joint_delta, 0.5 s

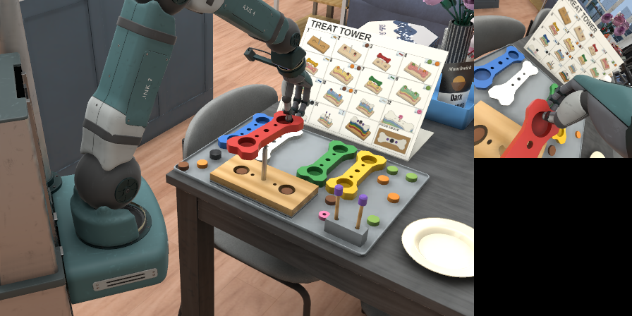R joints -26 18 105 29 -4, 534 242 170, -14 -12 -98, 86 48 -18, 8, tips 16 34 124, 23 57 125, 7 57 125. Torso joints 518. Base. Camera -29 -864 834, 30 79 -54, 94 -35 2

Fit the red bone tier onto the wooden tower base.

R500528519455500492t502521492i499491497m498490496
